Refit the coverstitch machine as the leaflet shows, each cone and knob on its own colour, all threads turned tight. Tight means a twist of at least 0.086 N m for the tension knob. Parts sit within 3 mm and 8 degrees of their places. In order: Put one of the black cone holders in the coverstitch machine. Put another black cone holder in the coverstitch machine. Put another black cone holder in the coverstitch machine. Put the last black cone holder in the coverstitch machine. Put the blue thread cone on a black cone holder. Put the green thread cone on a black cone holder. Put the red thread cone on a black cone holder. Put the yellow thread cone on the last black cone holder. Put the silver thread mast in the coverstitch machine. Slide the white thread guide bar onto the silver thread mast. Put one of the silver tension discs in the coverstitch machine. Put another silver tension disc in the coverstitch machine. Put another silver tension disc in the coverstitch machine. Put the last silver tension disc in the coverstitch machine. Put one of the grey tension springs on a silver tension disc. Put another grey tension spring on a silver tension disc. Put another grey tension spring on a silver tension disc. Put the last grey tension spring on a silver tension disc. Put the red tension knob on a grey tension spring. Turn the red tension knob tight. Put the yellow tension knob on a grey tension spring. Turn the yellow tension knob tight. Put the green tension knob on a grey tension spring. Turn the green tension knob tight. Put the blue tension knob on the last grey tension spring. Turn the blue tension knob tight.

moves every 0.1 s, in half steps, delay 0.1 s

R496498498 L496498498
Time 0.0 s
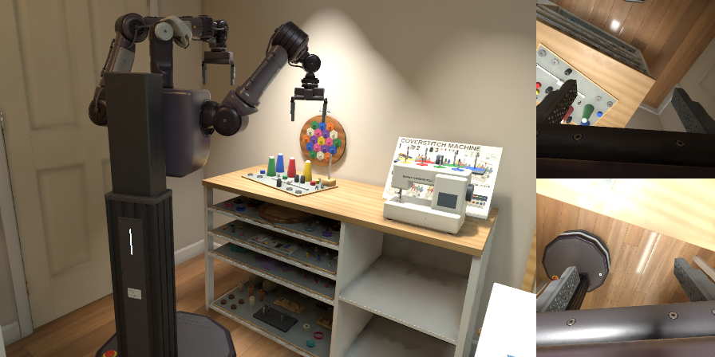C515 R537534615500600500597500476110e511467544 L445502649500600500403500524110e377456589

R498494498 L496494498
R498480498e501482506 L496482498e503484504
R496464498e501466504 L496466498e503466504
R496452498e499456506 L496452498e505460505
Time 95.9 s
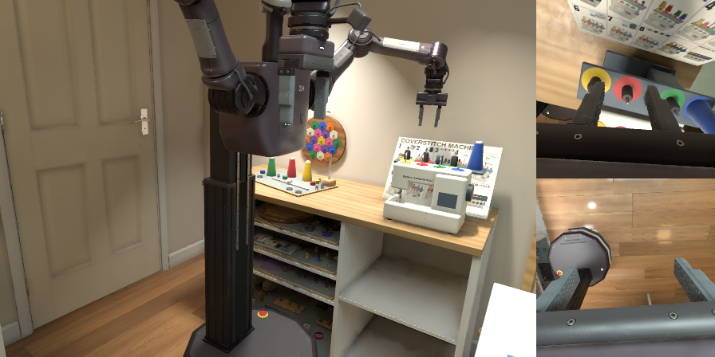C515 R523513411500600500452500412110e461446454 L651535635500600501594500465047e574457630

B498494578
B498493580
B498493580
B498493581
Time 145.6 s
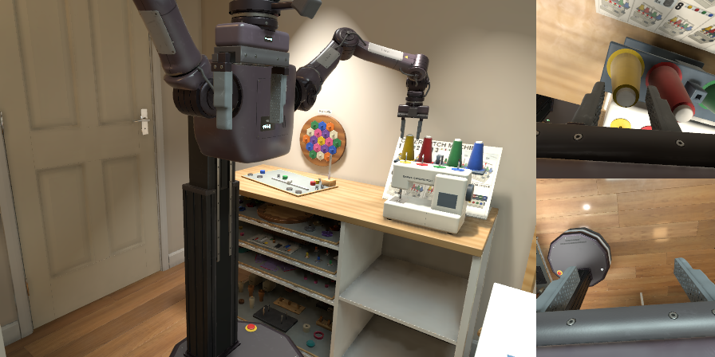C515 R491513385500600500441500419110e435446435 L640545616500600501592500460047e564460607

L482440514500502500500
L468466528500506500500
L454498547498510500500
L442524563500512500500
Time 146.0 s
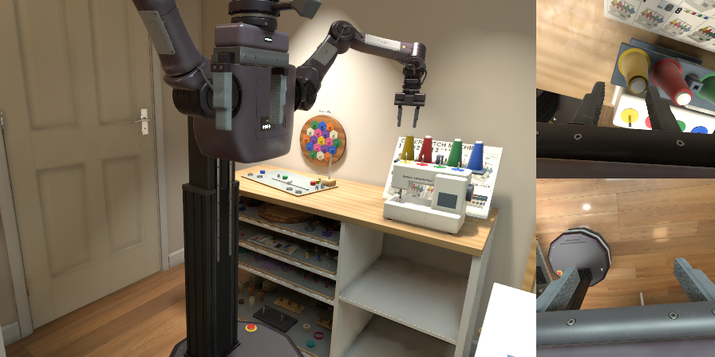C515 R491513384500600500441500419110e434446435 L634537622500600500590500456047e557456609

L433538572500514500500
L431542572500514500500
L431542570500514500500
L431540572500514500500
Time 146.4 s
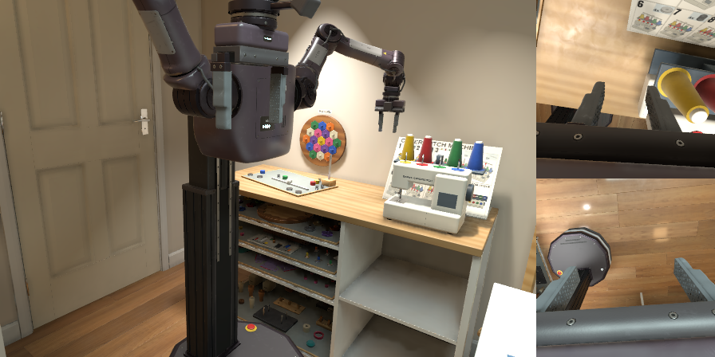C515 R491513385500600500441500419110e435446435 L617548640500600500584500445047e546457618

L431540572500514500500
L431540572502514500500
L431540572502512500500
L431540572500512500500
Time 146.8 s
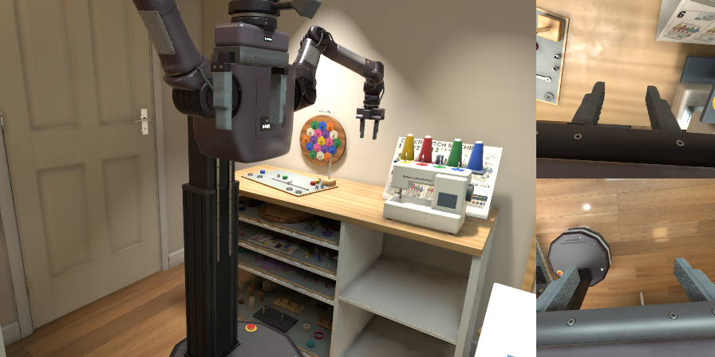C515 R491513385500600500441500419110e435446435 L604556654500600500578500438047e538459622

L431542572500514500500
L433542572500514500500
L433540572500514500500
L431540572502514500500
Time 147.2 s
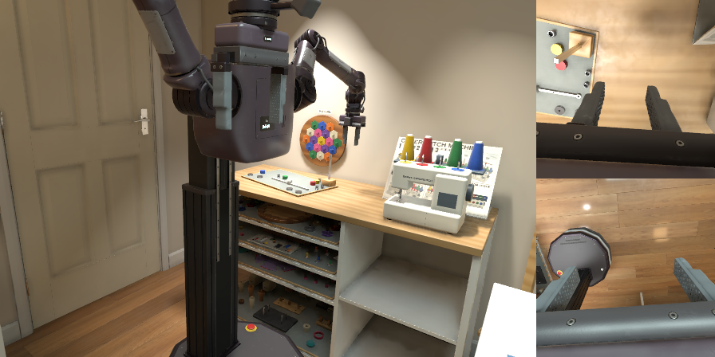C515 R491513385500600500441500419110e435446435 L589566671500600499571499430047e534462626

L435536566502512500500
L444532558500510500500
L456524543500508500500
L470516529502506500500
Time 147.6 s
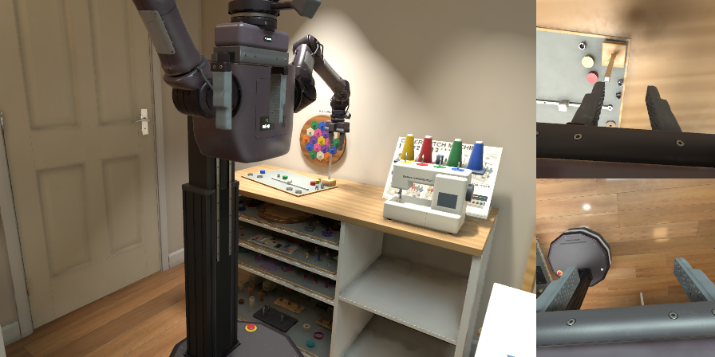C515 R491513385500600500441500419110e435446435 L576574684500600499565500424047e533467629

L484506516
L491502505
hold
hold
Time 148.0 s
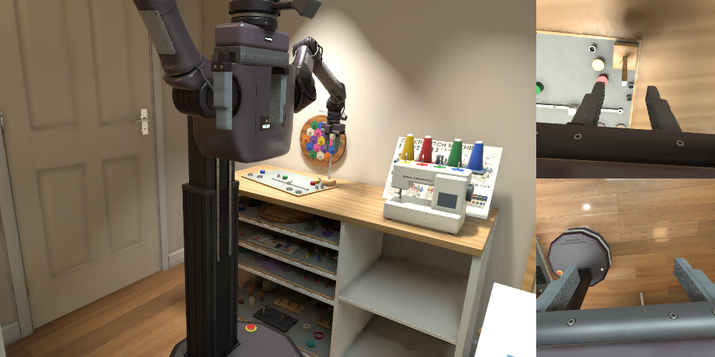C515 R491513385500600500441500419110e435446435 L575575685500600500564500423047e533467630

hold
L496516501500500500497
L496536501
L498546500
L498544502
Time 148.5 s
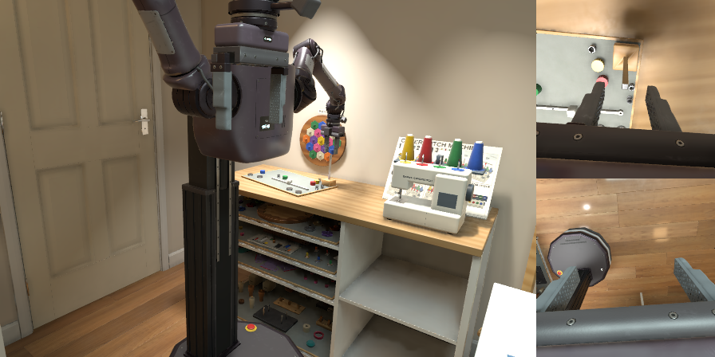C515 R491513385500600500441500419110e435446435 L575580686500600500564500423047e534471631

L498538500
L496530500500500500497
L496520500
L498514500500500498497
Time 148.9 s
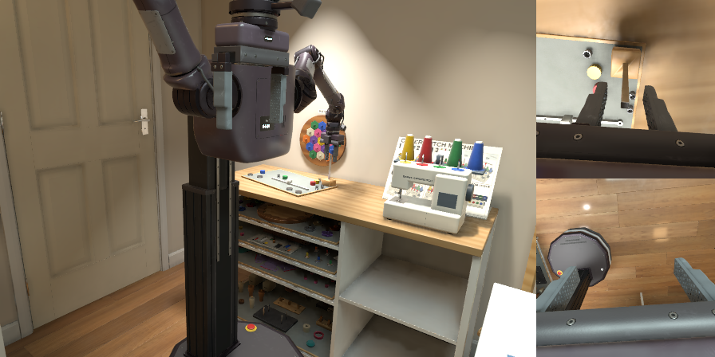C515 R491513385500600500441500419110e435446435 L575589686499600500564500423041e535475633

hold
L498500500500500500497
hold
L496498500500500500497
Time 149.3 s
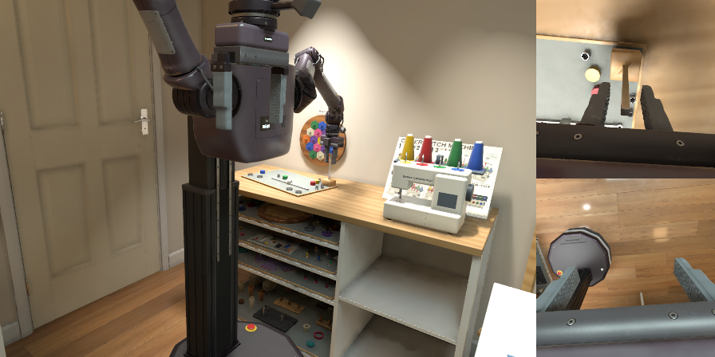C515 R491513385500600500441500419110e435446435 L575590686500600500564500423035e535476634

hold
L496498500500500500497
L498498500
L498498500500500500497
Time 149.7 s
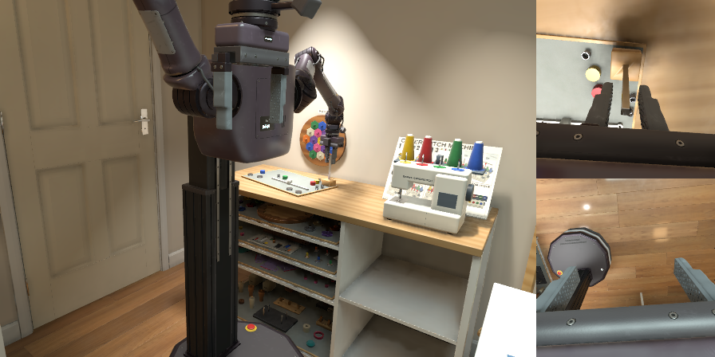C515 R491513385500600500441500419110e435446435 L575590686500600500564500423029e535476634

hold
L498498500500500498496
hold
L496498500500500500496
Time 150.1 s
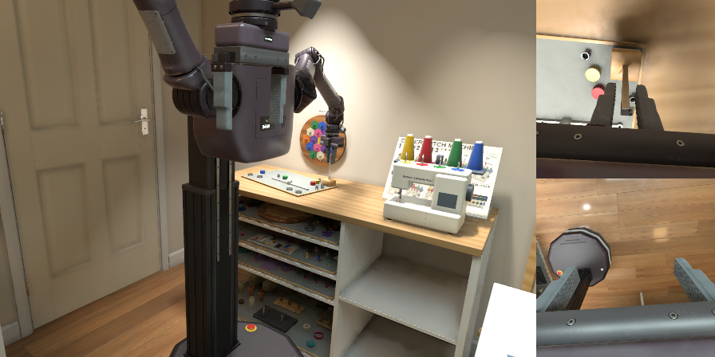C515 R491513385500600500441500419110e435446435 L575590686500600500564500423022e535476634

hold
L498498500500500500496
hold
L498498500500500500496
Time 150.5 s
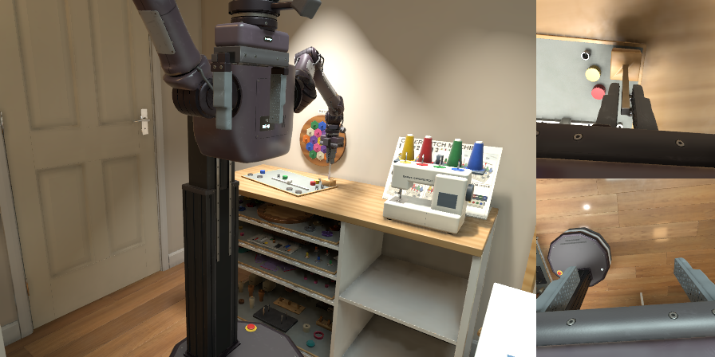C515 R491513385500600500441500419110e435446435 L575590686500600500564500423014e535476634

hold
L498498500500500500497
hold
hold
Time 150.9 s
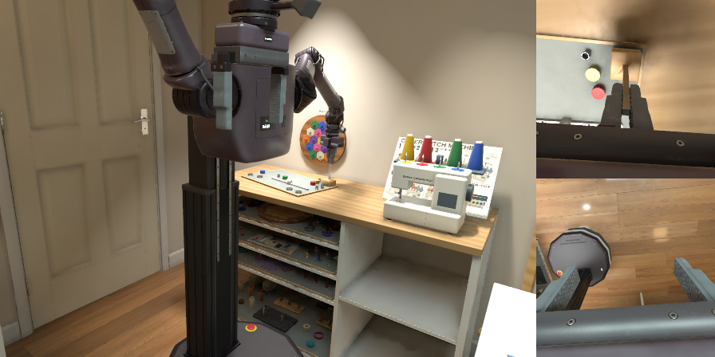C515 R491513385500600500441500419110e435446435 L575590686500600500564500423008e535476634

L496488500
L496468500500500500497
L498440500
L500416500500502498500
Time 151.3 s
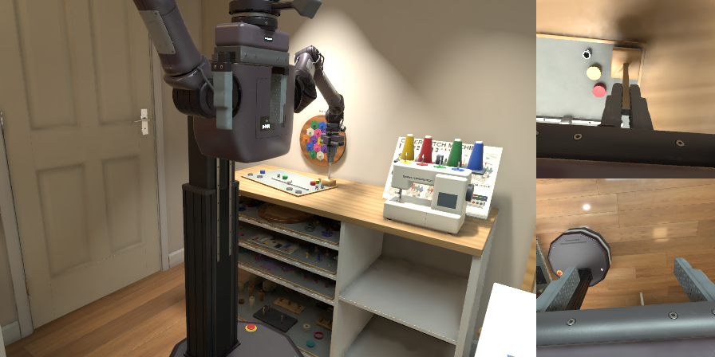C515 R491513385500600500441500419110e435446435 L575585686500600500564500423007e534472632

L500402504500504498500
L501398506500508500500
L505398511500512500500
L506398515500514500500
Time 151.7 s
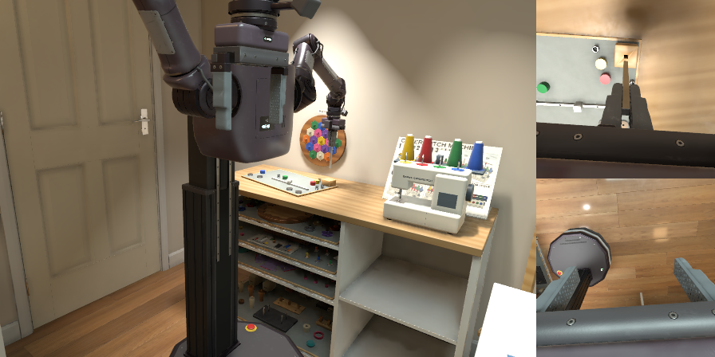C515 R491513385500600500441500419110e435446435 L575564687500600500560500420007e533461625

L508398519500518500500
L511400524500524500500
L513402524498526500500
L513400524498526500500
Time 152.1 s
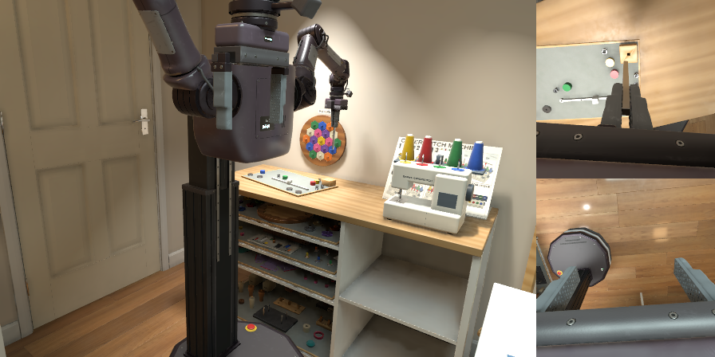C515 R491513385500600500441500419110e435446435 L578541691500600500547500412007e539455619

L511402526500526500500
L511404526500524500500
L511412522500522500500
L508424519500520500500
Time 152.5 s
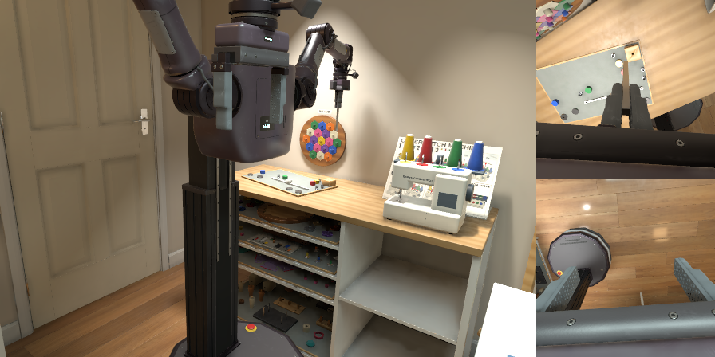C515 R491513385500600500441500419110e435446435 L582517697500600500527500404007e546456617

L504444515500516500500
L501462510500510500500
L500480504
L498492502
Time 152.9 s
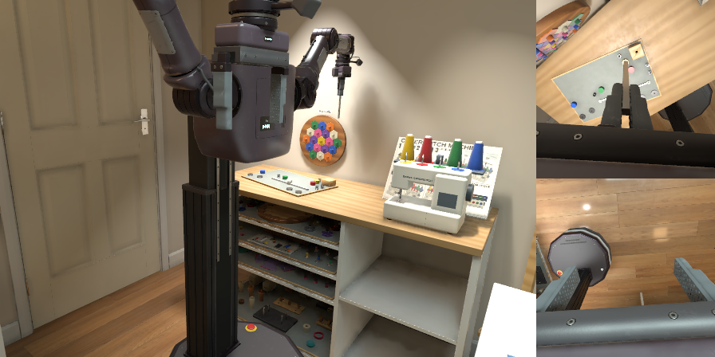C515 R491513385500600500441500419110e435446435 L583509700499600500519500402007e548459618

hold
hold
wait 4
B500500499
B500500493
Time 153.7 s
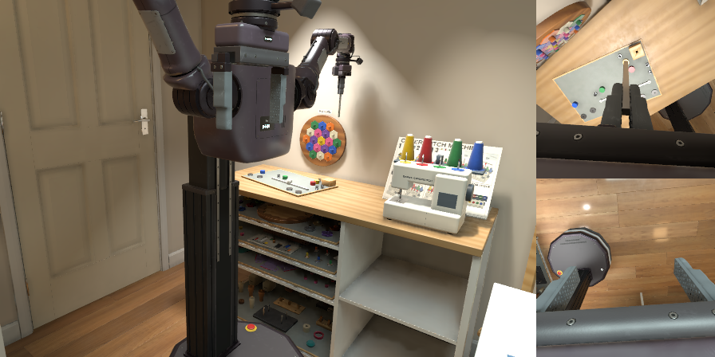C515 R491513385500600500441500419110e435446435 L584509700500600500519500402007e548459618

B500500481
B500500468
B500500456
B500500447
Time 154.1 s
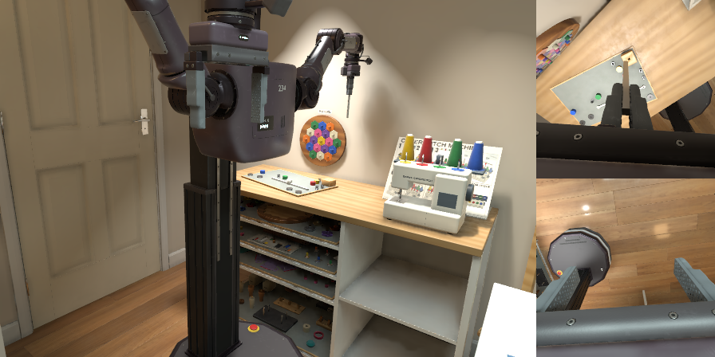C515 R474513384500600500432500426110e426446439 L602509686500600500508500400007e556459611

L496498500 B500500439
B500500432
B500500428
B500500426
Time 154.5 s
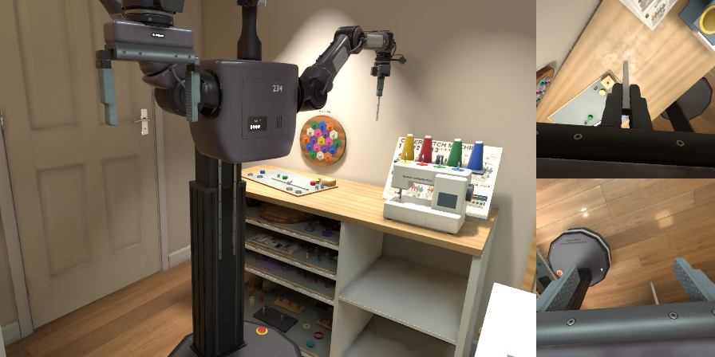C515 R443513387500600500418500443110e408446451 L632509656499600500487500401007e571459592

B500500427
B500500429
B500500433
B500500440
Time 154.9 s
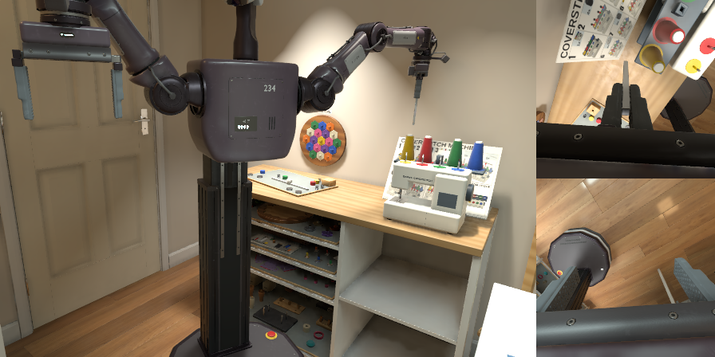C515 R416513396500600500409500459110e392446468 L653509623499600500468500405007e582459570

B500500449
B500500459
B500500470
B500500482
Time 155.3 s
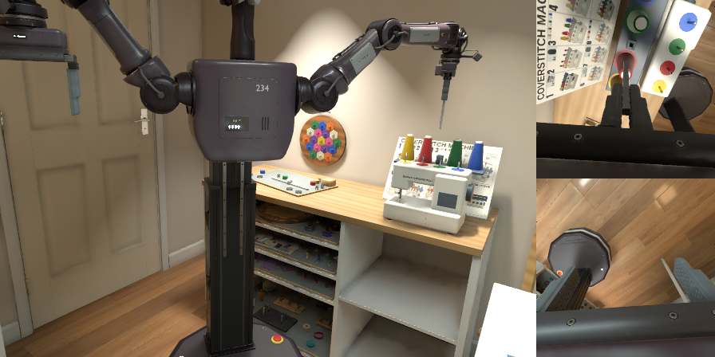C515 R398513405500600500404500472110e385446479 L664509599499600500455500410007e586459555

hold
hold
L498514504500504500500 B500500500
L497534506500508500500
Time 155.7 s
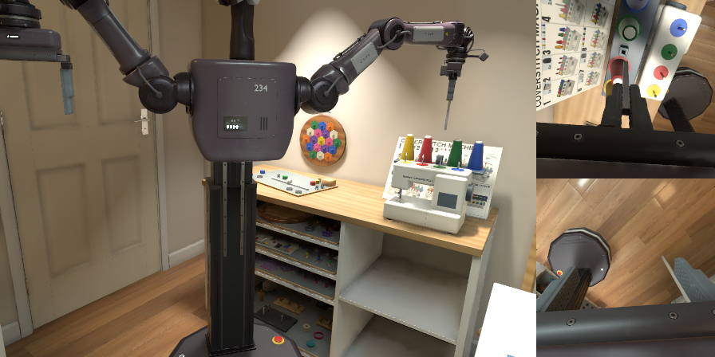C515 R397513406500600500404500473110e384446480 L665511597499600500453500412007e586459554

L497556508498512500500
L497572508498514498500
L495572505500514498500
L496560503500514500500
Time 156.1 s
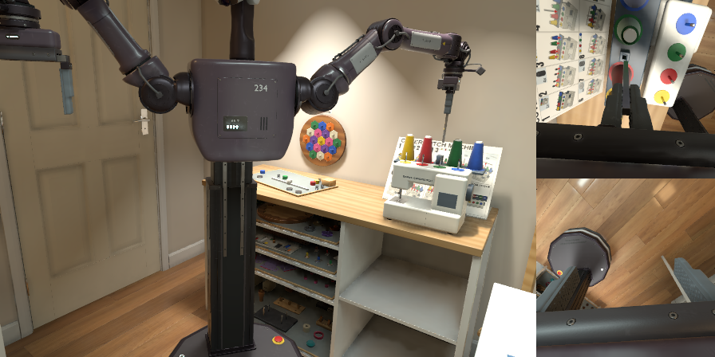C515 R397513406500600500404500473110e384446480 L664527598500600500444500417007e585460556

L498542504500510500500
L498526502
L498510502500502498500
hold
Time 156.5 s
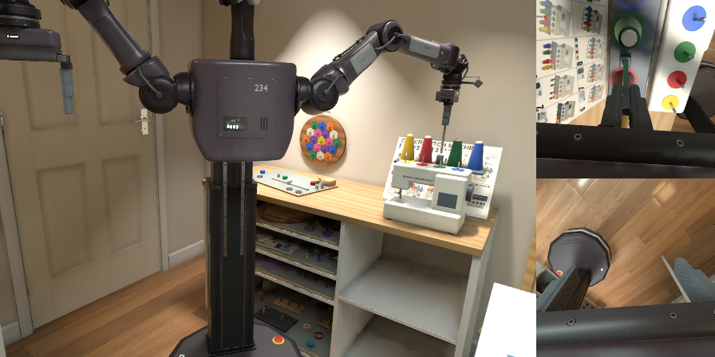C515 R397513406500600500404500473110e384446480 L665532598500600500440500420007e586461557

L496496501500500500500
hold
hold
L496500501
L496502503502500502500
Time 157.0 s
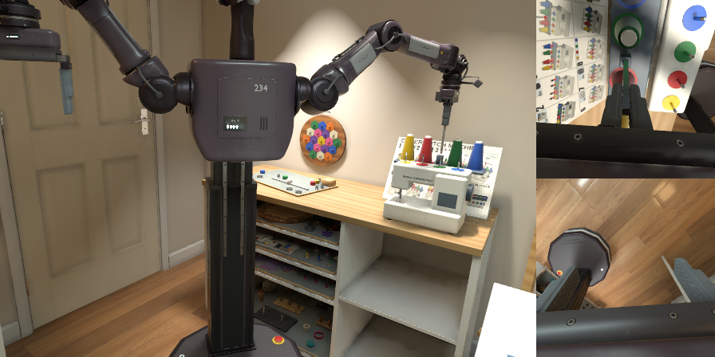C515 R397513406500600500404500473110e384446480 L664532598500600500441500420007e586461557

L496504503
L496506501
L498508502
L498508502
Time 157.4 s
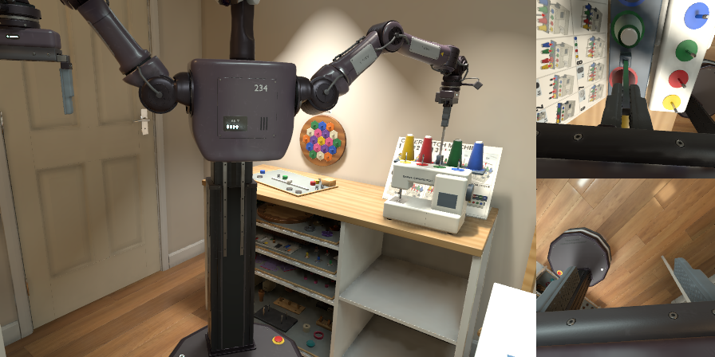C515 R397513406500600500404500473110e384446480 L664534598499600501441500420007e586461557

L496506501
L496502501
hold
hold
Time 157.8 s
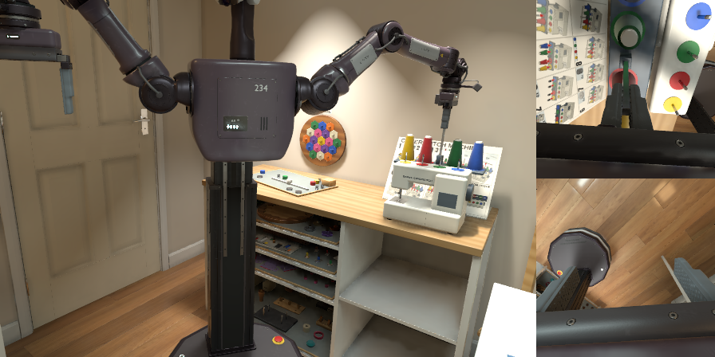C515 R397513406500600500404500473110e384446480 L664535598499600501441500420007e586461557

hold
hold
L496496501
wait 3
L496510501
L496522501
L496526501
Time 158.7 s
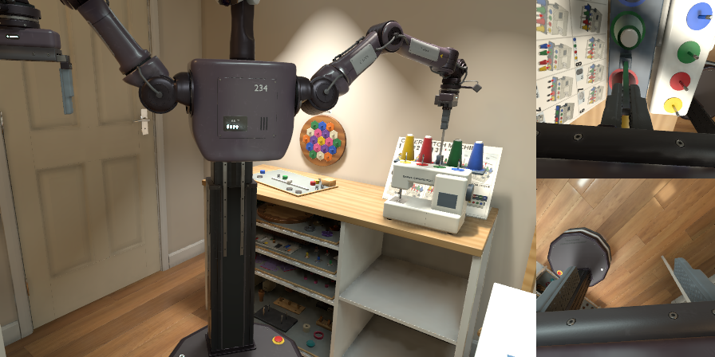C515 R397513406500600500404500473110e384446480 L664538598500600501441500420007e586462558

L496524501
L496520501
L496512501
L496504501
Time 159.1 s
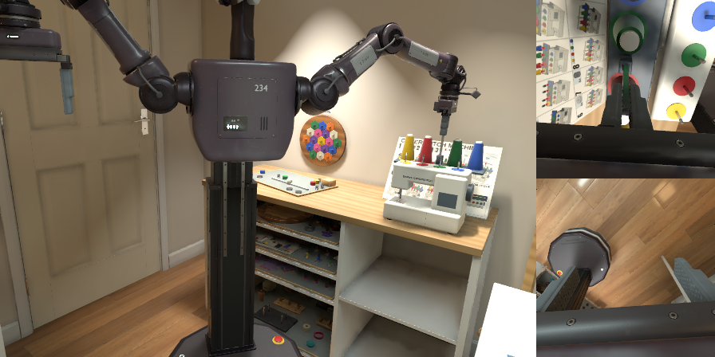C515 R397513406500600500404500473110e384446480 L664542598499600501441500420007e587463559

hold
hold
L496500501500500502525
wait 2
L496498501500500500500
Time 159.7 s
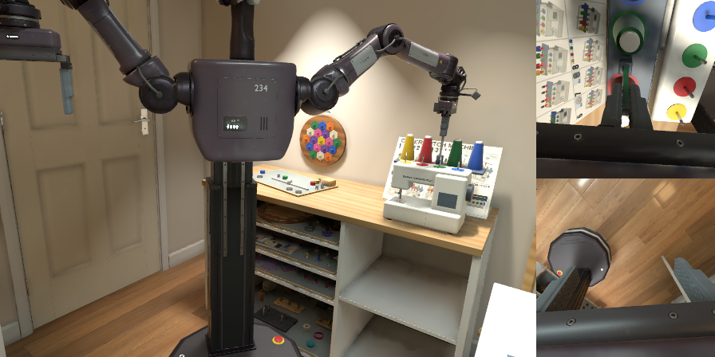C515 R397513406500600500404500473110e384446480 L664542598499600501441500420007e587463559

hold
hold
hold
hold
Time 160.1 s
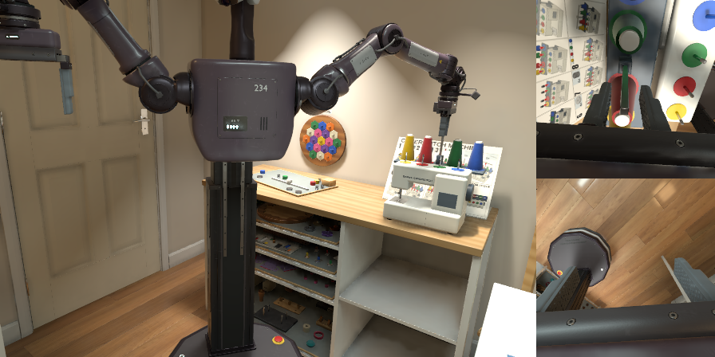C515 R397513406500600500404500473110e384446480 L664542598499600501441500420032e587463559

L492494503500498500500
L481486508500494500500
L470476514500490500500
L462472517500488500500
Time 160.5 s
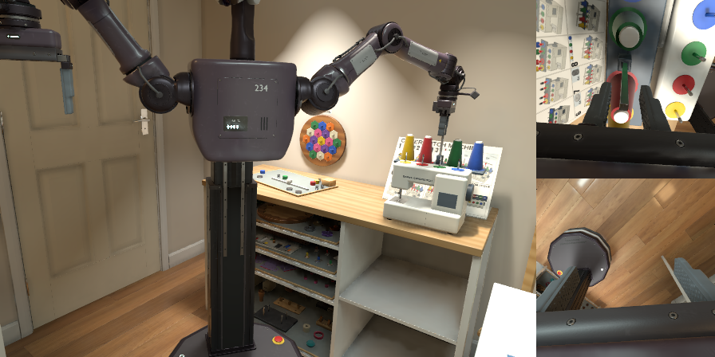C515 R397513406500600500404500473110e384446480 L661540599499600501443500418032e584460559

L464474516498488500500
L474482511498490500500
L485490506
L494496503
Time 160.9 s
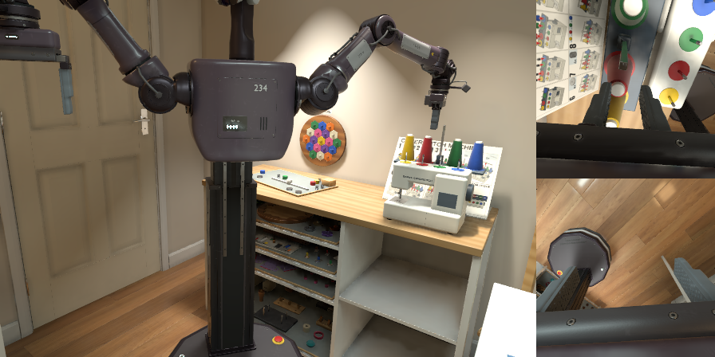C515 R397513406500600500404500473110e384446480 L655536602499600500450499413032e580456560

hold
hold
hold
hold
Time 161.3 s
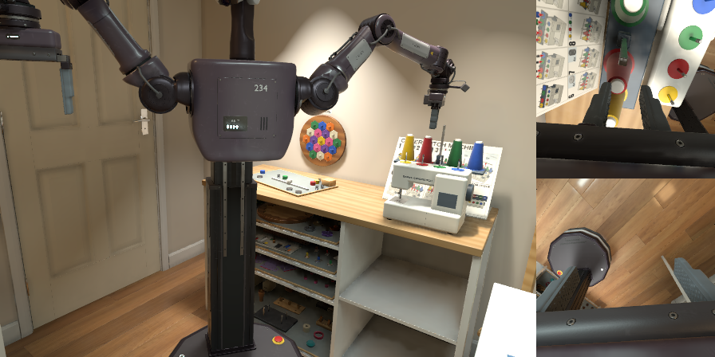C515 R397513406500600500404500473110e384446480 L655535602499600500450499413032e580456560

hold
B500500503
B500500512
B500500524
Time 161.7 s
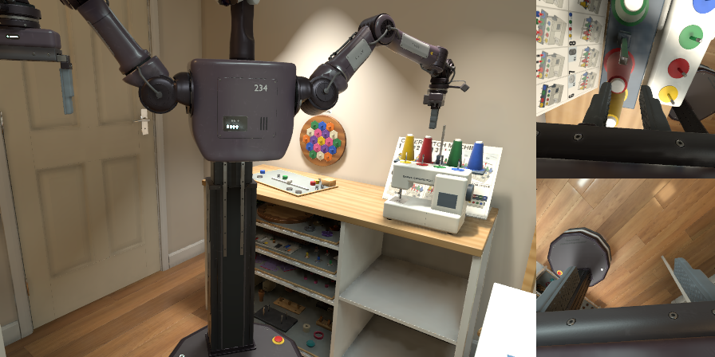C515 R399513405500600500404500472110e385446479 L654535604499600500451499413032e580456561

B500500537
B500500548
B500499557
B500499564
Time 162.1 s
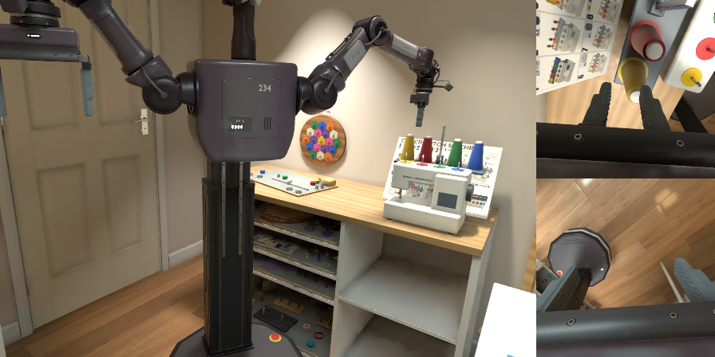C515 R414513397500600500408500461110e393446467 L644535625499600500462500408032e574456576

B500500569
B500500573
B500500574
B500500573
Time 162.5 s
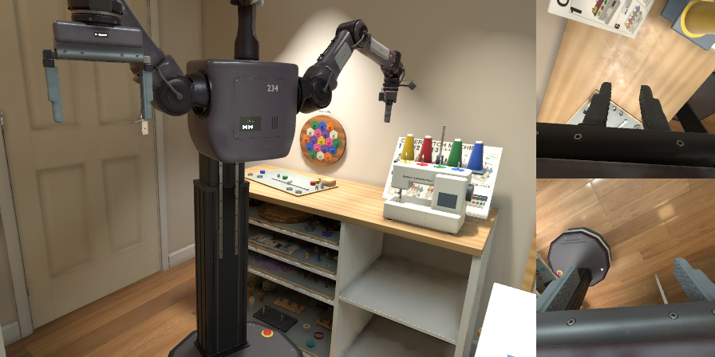C515 R449513386500600500421500439110e409446450 L615535664499600500486499401032e562456597

B500499569
B500499563
B500500555
B500500547
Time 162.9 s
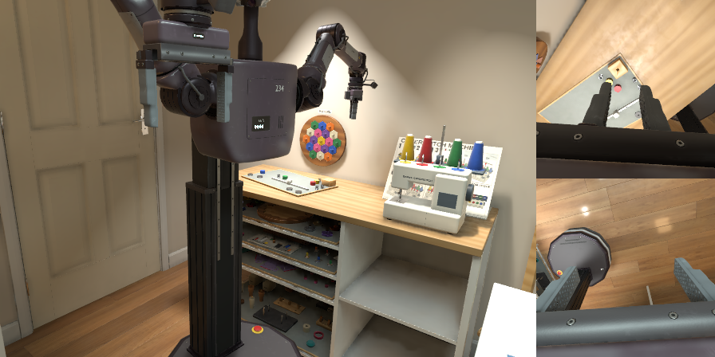C515 R478513384500600500434500425110e427446439 L586535689499600499505499400032e547456613

B500500536
B500500524
B500500511
hold
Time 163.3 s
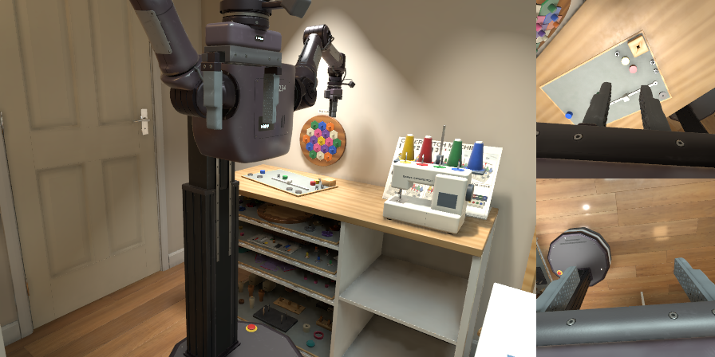C515 R490513385500600500440500420110e434446435 L573536698499600499513499401032e540456618

hold
hold
hold
hold
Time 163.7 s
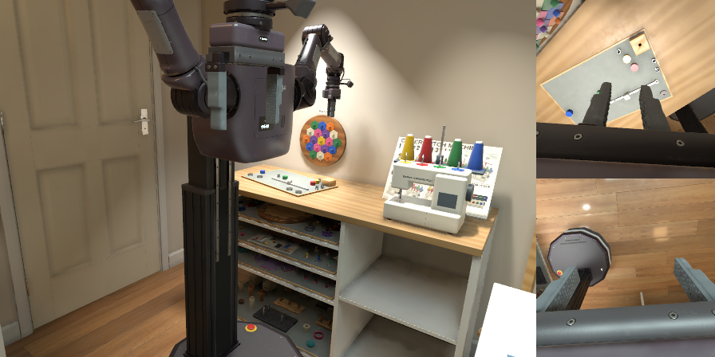C515 R489513384500600500440500420110e434446435 L573535697499600499513499401032e540456618

L484514496500496500500
L467530492502490500500
L449550488500484500500
L436566484500478498500
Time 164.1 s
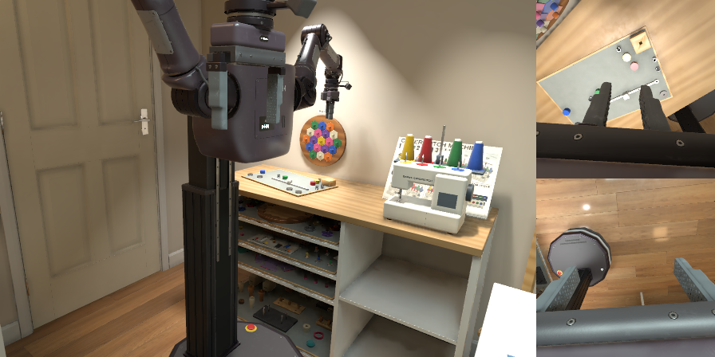C515 R489513384500600500440500420110e434446435 L569540696499600500518500402032e536455619

L428574483500476498500
L426576481500476500500
L428578481500476500500
L428578481500474500500
